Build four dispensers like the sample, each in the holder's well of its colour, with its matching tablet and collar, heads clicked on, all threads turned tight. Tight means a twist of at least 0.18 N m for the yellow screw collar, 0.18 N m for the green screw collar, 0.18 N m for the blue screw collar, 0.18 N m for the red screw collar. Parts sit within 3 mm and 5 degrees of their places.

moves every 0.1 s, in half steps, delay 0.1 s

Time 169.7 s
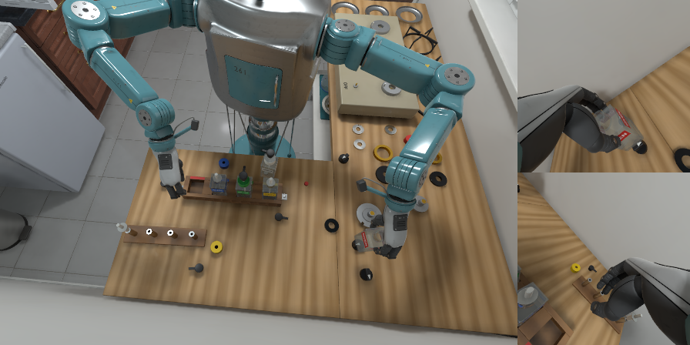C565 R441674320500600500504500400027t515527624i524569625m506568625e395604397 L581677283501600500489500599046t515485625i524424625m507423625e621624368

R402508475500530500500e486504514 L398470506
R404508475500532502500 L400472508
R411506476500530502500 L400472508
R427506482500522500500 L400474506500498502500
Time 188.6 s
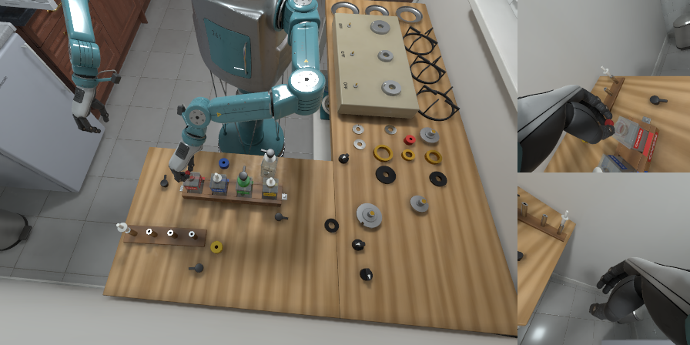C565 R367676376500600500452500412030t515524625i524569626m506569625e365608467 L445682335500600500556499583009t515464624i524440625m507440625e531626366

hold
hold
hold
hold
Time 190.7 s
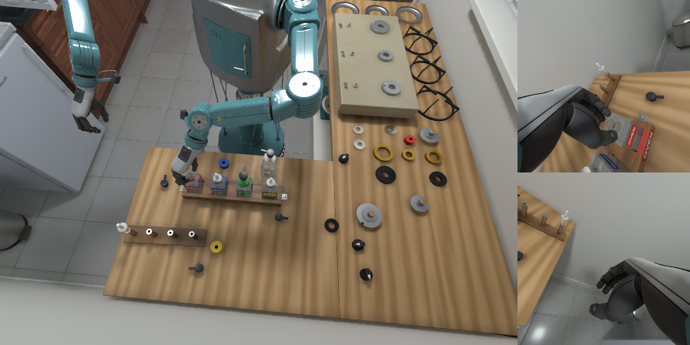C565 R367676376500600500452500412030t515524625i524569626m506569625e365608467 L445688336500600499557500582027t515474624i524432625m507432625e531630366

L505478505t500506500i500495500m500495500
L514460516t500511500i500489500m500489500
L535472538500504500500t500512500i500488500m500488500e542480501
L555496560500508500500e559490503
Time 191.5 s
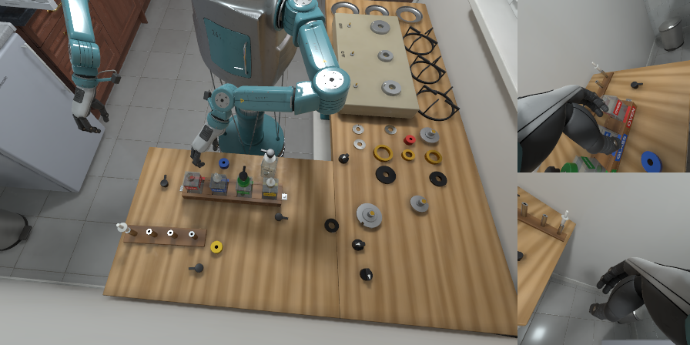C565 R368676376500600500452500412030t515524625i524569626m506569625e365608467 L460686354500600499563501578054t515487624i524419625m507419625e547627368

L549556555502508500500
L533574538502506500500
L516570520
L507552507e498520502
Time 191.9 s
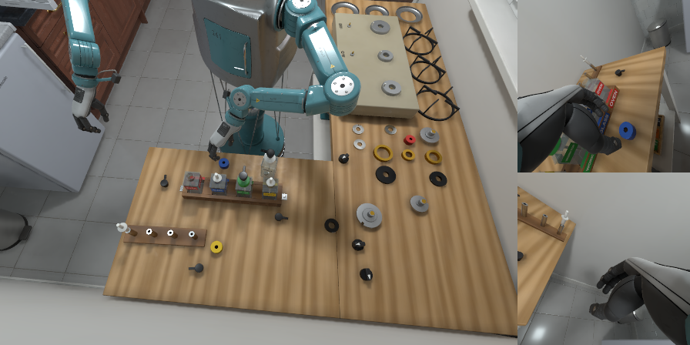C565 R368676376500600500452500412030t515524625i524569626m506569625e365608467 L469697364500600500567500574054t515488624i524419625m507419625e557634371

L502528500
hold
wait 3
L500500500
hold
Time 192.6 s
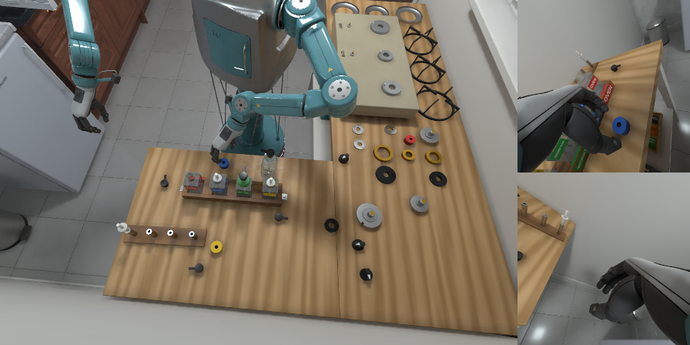C565 R367676376500600500452500412030t515524625i524569626m506569625e365608467 L470704365500600500567500574054t515488624i524419625m507419625e557636371

hold
L491514493
L484528486
L486534486
L491536491
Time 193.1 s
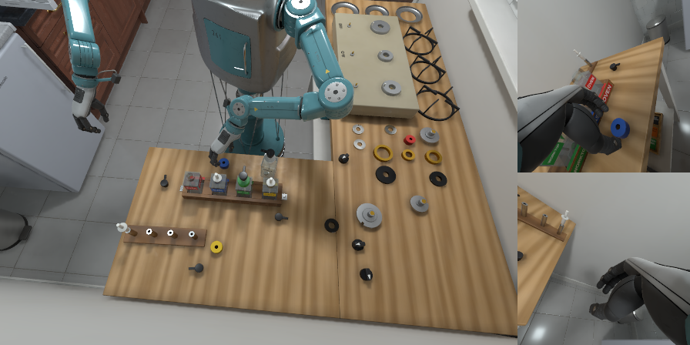C565 R367676376500600500452500412030t515524625i524569626m506569625e365608467 L468708363500600500567500574054t515488624i524419625m507419625e555638371

L496538496
L500538500t500496500i500503500m500503500
L500534500t500494500i500505500m500505500
L500528500t500492500i500507500m500507500
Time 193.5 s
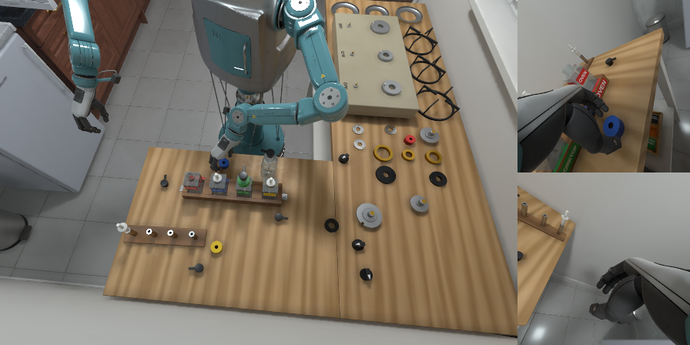C565 R367676376500600500452500412030t515524625i524569626m506569625e365608467 L467716362500600500567500574050t515486624i524420625m507420625e553642371

L500518500t500489500i500511500m500511500
Lt500499500i499501500m500501500
Lt501491498i499504499m500504498
Lt501482495i499507498m499508497
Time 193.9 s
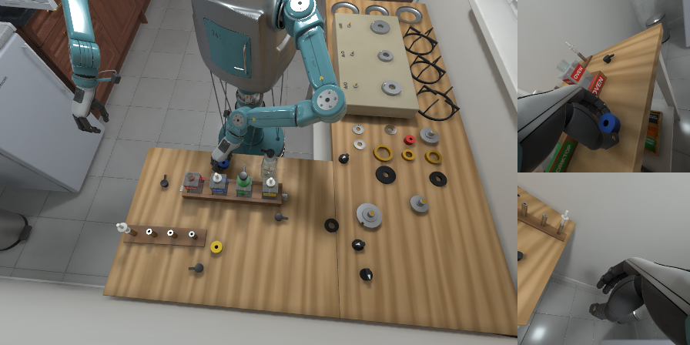C565 R367676376500600500452500412030t515524625i524569626m506569625e365608467 L467719362500600500567500574036t515479625i524428625m507428626e552645371

Lt502475493i499512498m499512497
Lt502478494m499511497
Lt502477493i499513497m500513496
hold
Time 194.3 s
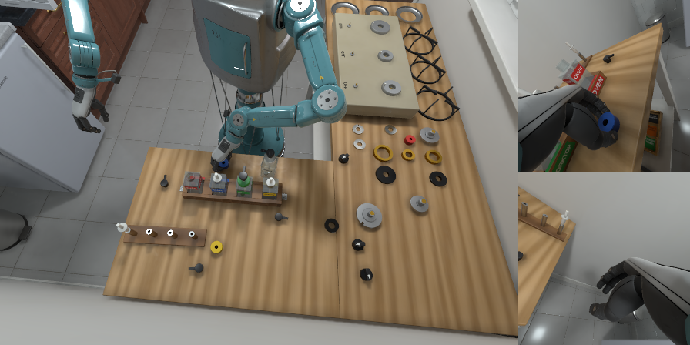C565 R367676376500600500452500412030t515524625i524569626m506569625e365608467 L467719362500600500567500574032t516475624i524429625m506428625e552645371

hold
hold
L500474500e502480496
L498444502e505464493
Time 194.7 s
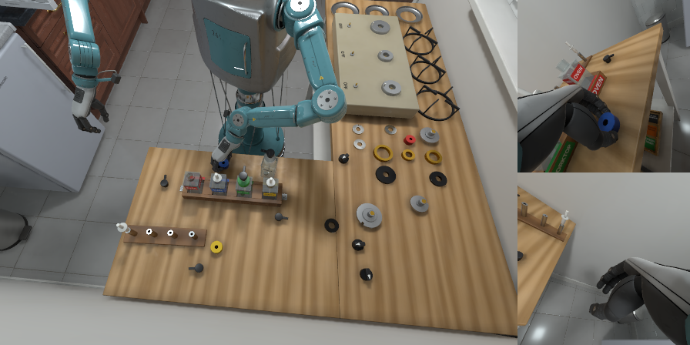C565 R367676376500600500452500412030t515524625i524569626m506569625e365608467 L467719362500600500567500574031t516476624i524429625m507428625e552645371

L491416507
L482402516
L471402528500498500500
L458408537e456458485
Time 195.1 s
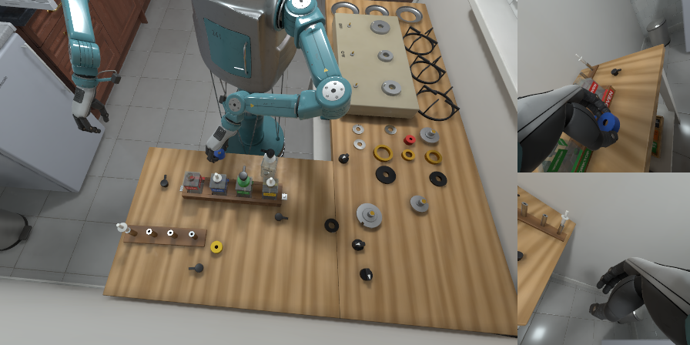C565 R367676376500600500452500412030t515524625i524569626m506569625e365608467 L465700365500600500567500574031t516476624i524429625m507428625e552636370

L451410542500496498500
L449412544
L449414546500496500500
L451418544
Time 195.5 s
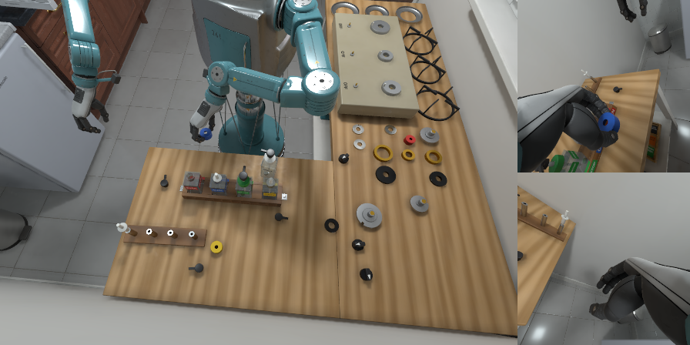C565 R367676376500600500452500412030t515524625i524569626m506569625e365608467 L454681374500600499565500576031t516476624i524429625m507428625e541628367

L460434535502498500500e446456500
L471452526502498500500
L486474514500498500500
hold
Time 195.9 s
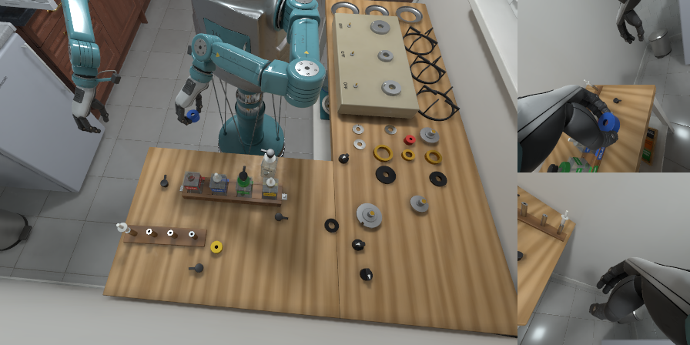C565 R367676376500600500452500412030t515524625i524569626m506569625e365608467 L446668381500600500564500577031t516476624i524429625m507428625e529619367

hold
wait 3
L500502500
hold
hold
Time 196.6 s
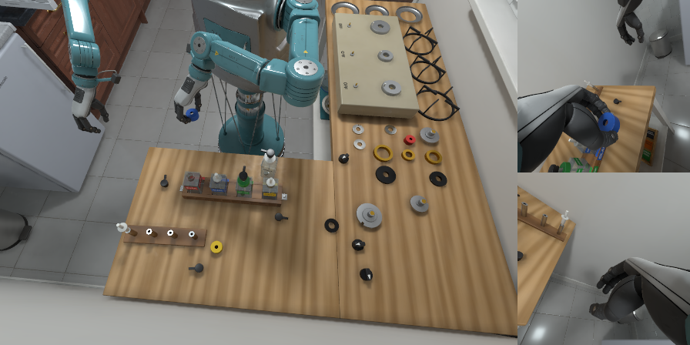C565 R367676376500600500452500412030t515524625i524569626m506569625e365608467 L446668381500600500564500577031t516476624i524429625m507428625e528619367

hold
B503500504
B512498515
B524496530
B535495545
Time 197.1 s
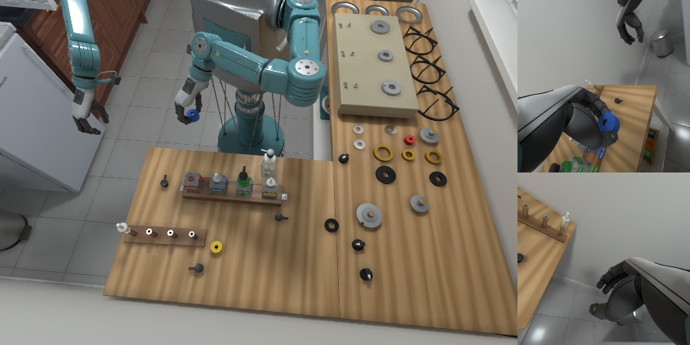C565 R369676373500600500453499411030t515524625i524569626m506569625e364608463 L447667379500600499562500578031t516476624i524429625m507428625e529619366

B544494556
B550493564
L500500498 B552493567
B551494566
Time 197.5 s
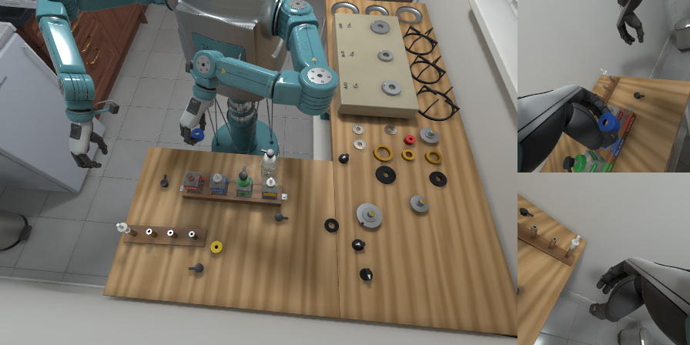C565 R378676339500600500469500405030t515524625i524569626m506569625e359608428 L454668358500600500548500588031t516476624i524429625m507428625e537619359

B548494561
B541494552
B530496540
B519497525
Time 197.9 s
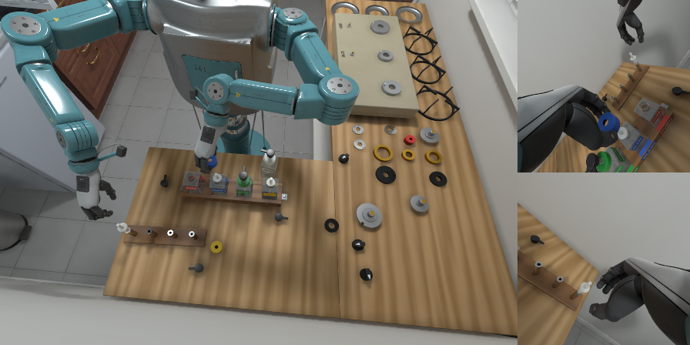C565 R395676302500600500487500401030t515524625i524569626m506569625e360608386 L466668336500600500531500595031t516476624i524429625m507428625e547619353

B507499510
hold
hold
hold
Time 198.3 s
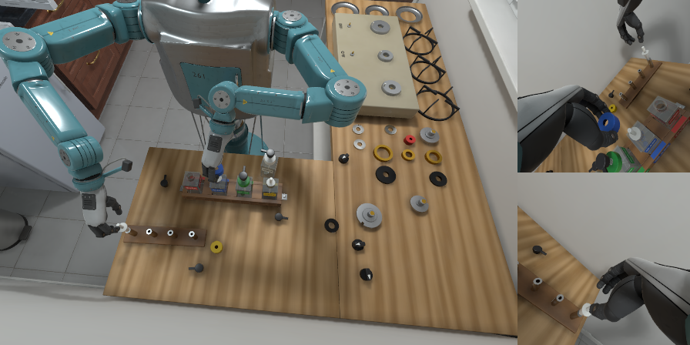C565 R400676295500600500492500400030t515524625i524569626m506569625e361608377 L470668332500600500526500597031t516476624i524429625m507428625e550619352

hold
hold
hold
R488512503500508500500
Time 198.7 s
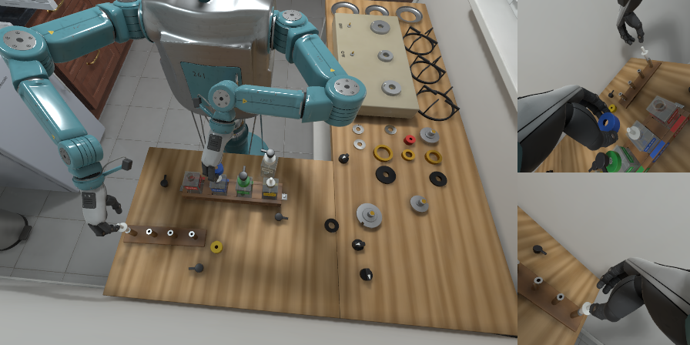C565 R400676295500600500492500400030t515524625i524569626m506569625e361608377 L470668332500600500526500596031t516476624i524429625m507428625e550619352

R478526503500516500500
R474530505500518500500
R478524505500516500500
R486514504
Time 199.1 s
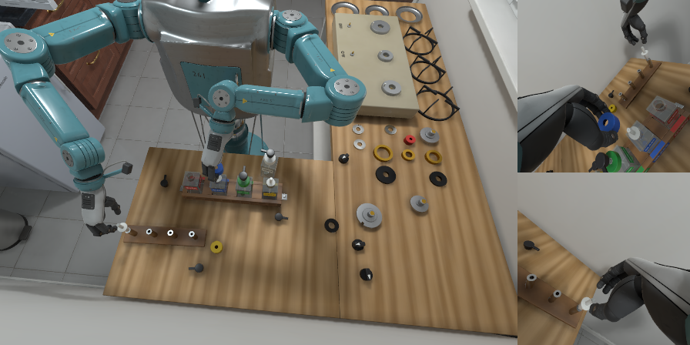C565 R397680295500600500483500401030t515524625i524569626m506569625e360610377 L470668332500600500526500596031t516476624i524429625m507428625e550619352

R496506500
hold
hold
hold
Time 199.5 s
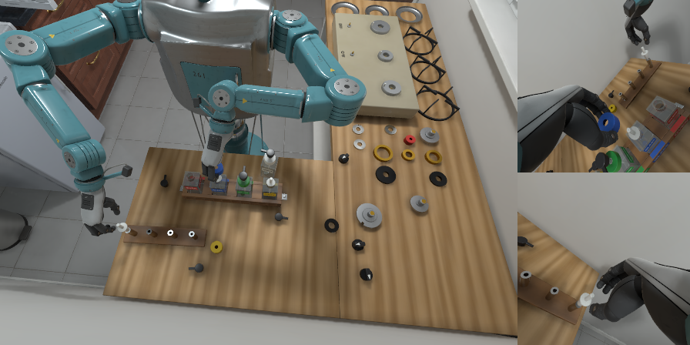C565 R395682296500600500479500402030t515524625i524569626m506569625e360611377 L470668332500600500526500596031t516476624i524429625m507428625e550619352

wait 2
R501510492
R502520486
R503532488
R502536496t500504500i500496500m500497500
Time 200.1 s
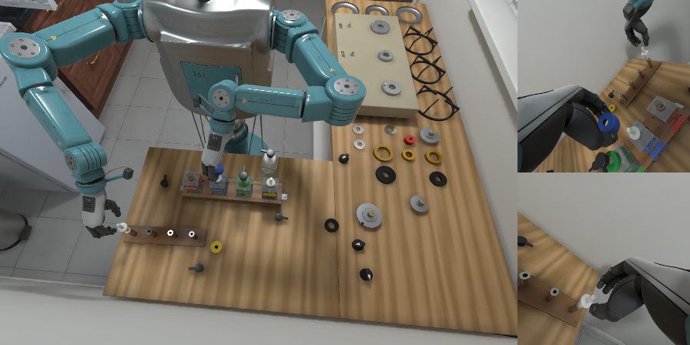C565 R395684294500600500479500402030t515524625i524569626m506569625e361612376 L470668332500600500526500596031t516476624i524429625m507428625e550619352

R500534500t500506500i500494500m500495500
R500528502t500506500i500494500m500495500e504512496
R500518500t500505500i500494500m500495500e504504498
R500508500500502498500t500505500i500494500m500495500e504498498 Lt501477493i497513497
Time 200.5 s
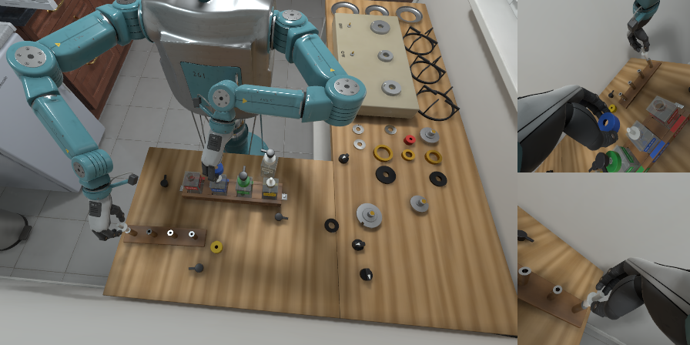C565 R395691294500600500479500402020t515529625i524564626m506565625e362616375 L470668332500600500526500596031t516476624i524429625m507428625e550619352

R500502500t500505500i500493500m500495500
R500502500500500500500t500505500i500493500m500495500
Rt500505500i500493500m500495500
Rt500505500i499494500m500494500
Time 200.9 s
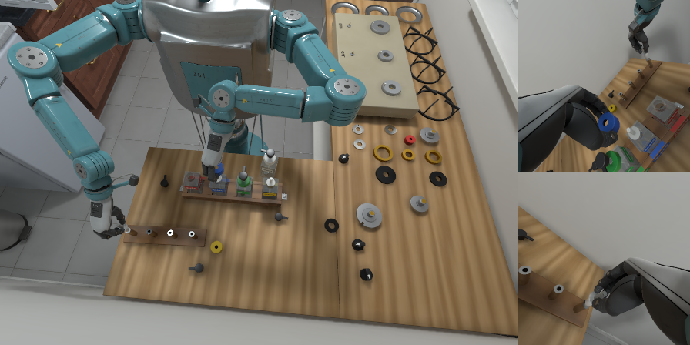C565 R395693294500600500479500402007t515535625i524556626m506559626e363616374 L470668332500600500526500596032t515476624i523429625m506428625e550619352

Rt500505500m500494500
Rt500503499i499496499m500499499
R500498500t500508497i499496498m500498498 L500502500
R500480500 L500512500
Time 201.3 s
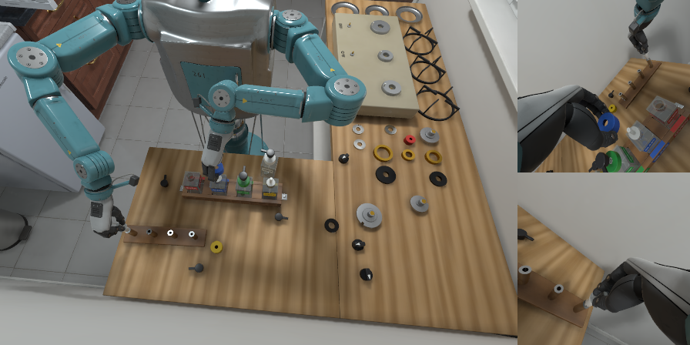C565 R395693294500600500479500402001t515537625i524552626m507555626e363616374 L470668332500600500526500596032t515476624i523429625m506428625e550619352

R500456500t501506498i500498499 L498524500
R498430502t501504498 L498526502
R497414506 L498524502
R490412517 L500514502
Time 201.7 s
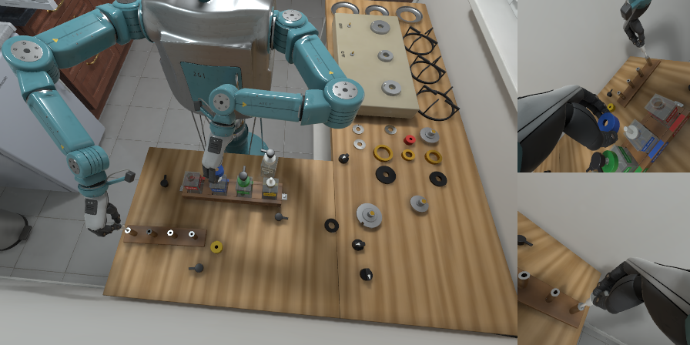C565 R395686294500600500479500402000t515538624i524551626m507556626e361612376 L470671332500600500526500596032t515476624i523429625m506428625e550621352

R484416532500498500500e470456538 L500504500
R477426547t500505499m499496498e463460547
R476438553502496500500i499498499e460470551
R479456547t500506498e467478544
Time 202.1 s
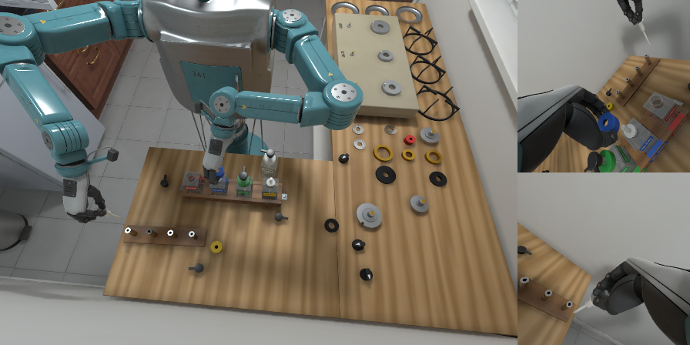C565 R392666300500600499480499402000t516538624i525551626m507556626e355603384 L470673332500600500526500596032t515476624i523429625m506428625e550622352

R484468532t500506498
R492486517
R496496504500500500500
R500500500
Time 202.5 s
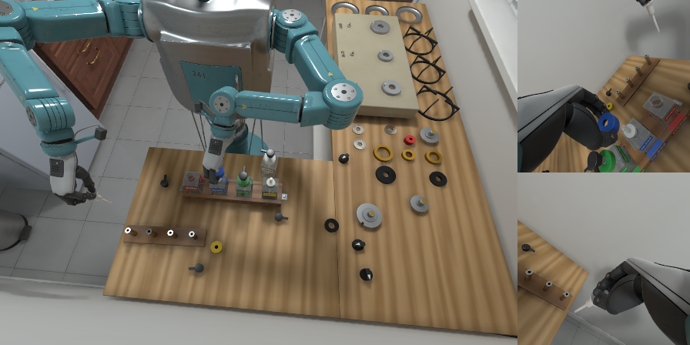C565 R389659308500600500481500402000t516539624i524551625m506556625e350600391 L470673332500600500526500596032t515476624i523429625m506428625e550622352

hold
hold
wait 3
L500498502
hold
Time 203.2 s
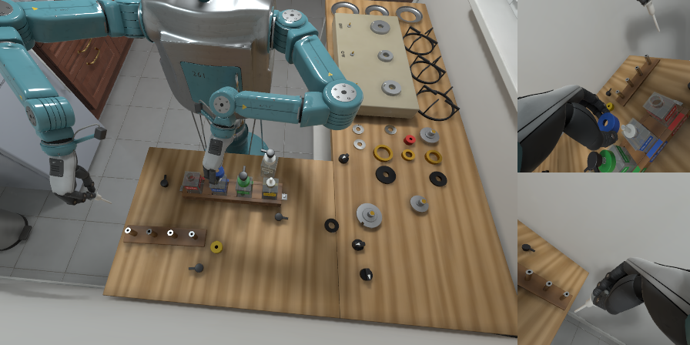C565 R389658308500600500481500402000t516539624i524551625m506556625e350600391 L470673332500600500526500596032t515476624i523429625m506428625e550622352

L500500500
hold
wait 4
L489516507
L482532514
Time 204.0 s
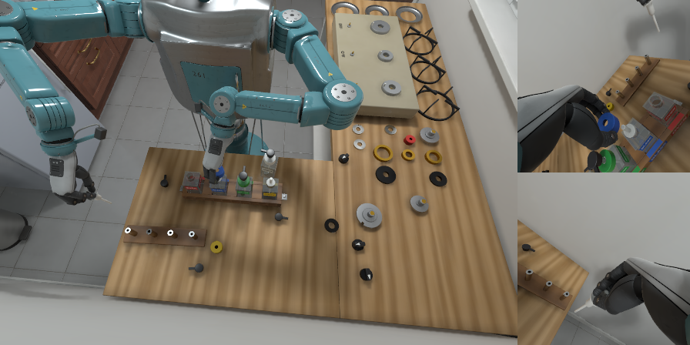C565 R389659308500600500481500402000t516539624i524551625m506556625e350600391 L470673332500600500526500596032t515476624i523429625m506428625e550622352

L485542510
L495542505
L498534502
L500524500
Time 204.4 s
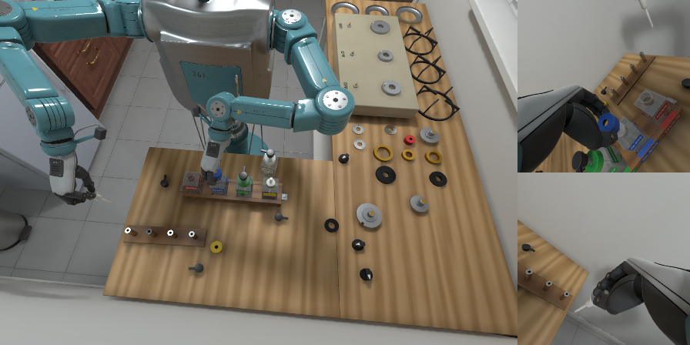C565 R388659308500600500481500402000t516539624i524551625m506556625e350600391 L467681334500600500526500596032t515476624i523429625m506428625e546627351

Rt499505499m500496498 L500514500
hold
hold
hold
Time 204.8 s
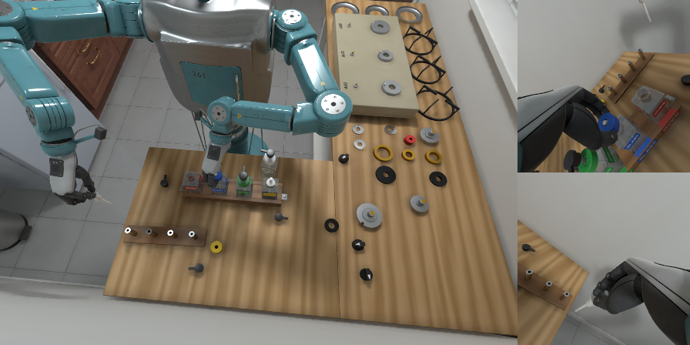C565 R389659308500600500481500402000t515538624i524551625m506556625e350600391 L467685334500600500526500596032t515476624i523429625m506428625e546629351

L500506500
L498514500e498500498
L498518500
L498514500500496500500
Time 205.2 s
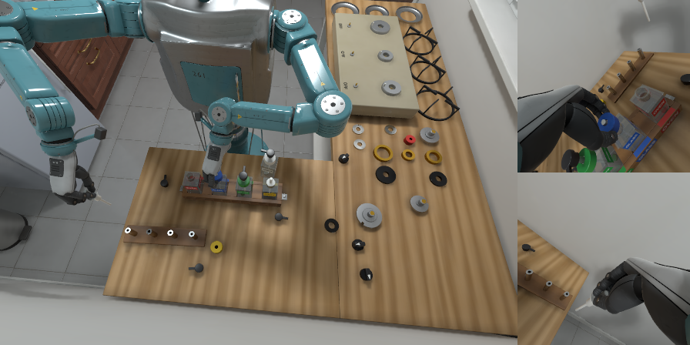C565 R389659308500600500481500402000t515538624i524551625m506556625e350600391 L467686334500600500526500596032t515476624i523429625m506428625e546629351

L498508500500474502500
L498504500500450500500
L498500498500438500500
L498500500500438500500e441508491
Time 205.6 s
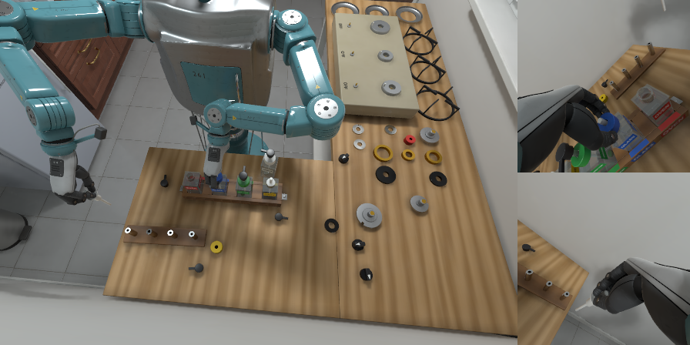C565 R389658308500600500481500402000t515538624i524551625m506556625e350600391 L466688334500600500508500600032t515476624i523429625m506428625e541632349

L500500500500438500500e439484491
L500500500500438498500e437462491
L500500498500436498500e437456495
L500500498500440500500t501477493e443458499
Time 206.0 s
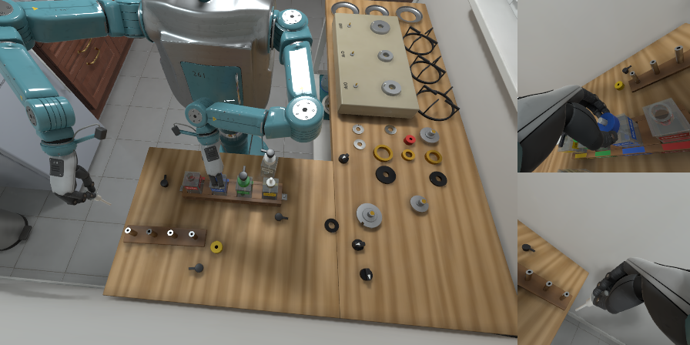C565 R389658308500600500481500402000t515538624i524551625m506556625e350600391 L466688334499600500467500594032t515476624i523429625m506428625e528630347

L500502500500464500500
L500506500500488500500
L500506498
hold
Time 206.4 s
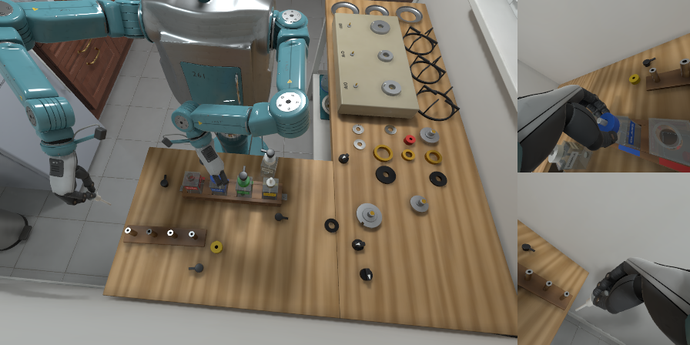C565 R388659308500600500481500402000t515538624i524551625m506556625e350600391 L466689334500600500437500577032t514476624i523429625m506428625e520625347

hold
hold
L500502502500528500500e518486500
L500502502500560500500
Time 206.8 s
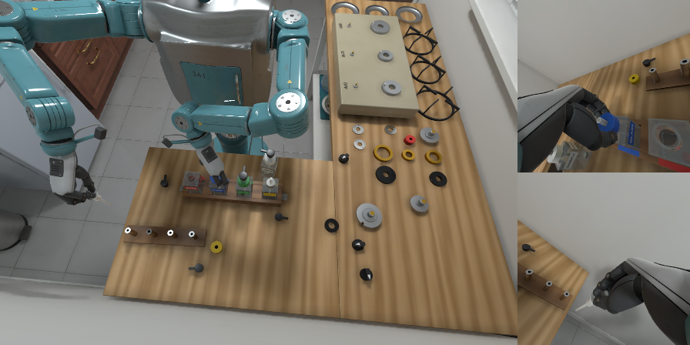C565 R388659308500600500481500402000t515538624i524551625m506556625e350600391 L466689334500600500439500579032t515476624i523429625m506429625e520625347

L502502500502588500500
L502502500502606500500e590474508
L502502502500612500500
L502502502500614502500e602480524
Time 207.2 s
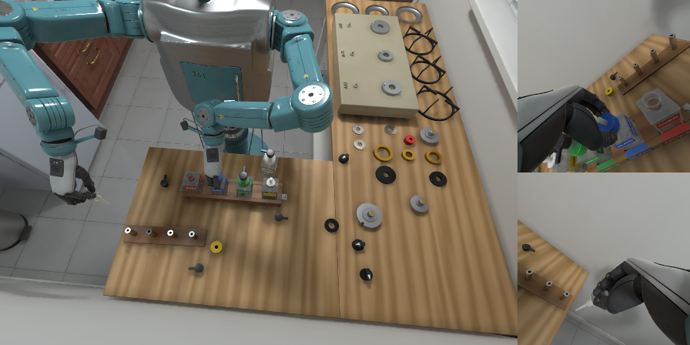C565 R389659308500600500481500402000t515538624i524551625m506556625e350600391 L466689334500600500502500600032t515476624i523429625m506429625e533620348

L502502502502616502500
L502502502500612500500e572476528
L502502502500588502500
L502502500502564502500e511470511
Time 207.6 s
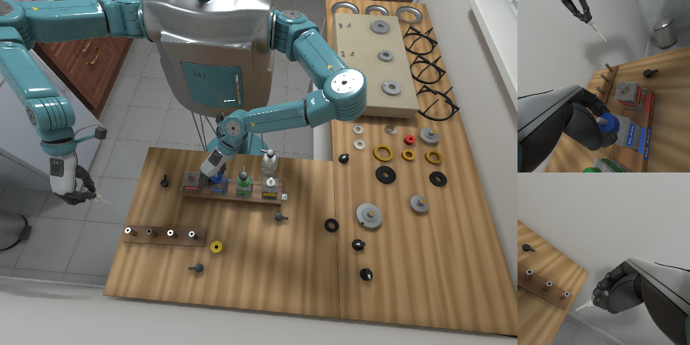C565 R389659308500600500481500402000t515538624i524551625m506556625e350600391 L467689334501600499575500566032t514476624i523429625m506429625e552615353

L502502500502552500500e491454505
L502502500500548500500
Re502498500 L500502498500548500500e486480500
Rt499506498i499499500m500495498 L500502498500548500500e504524496
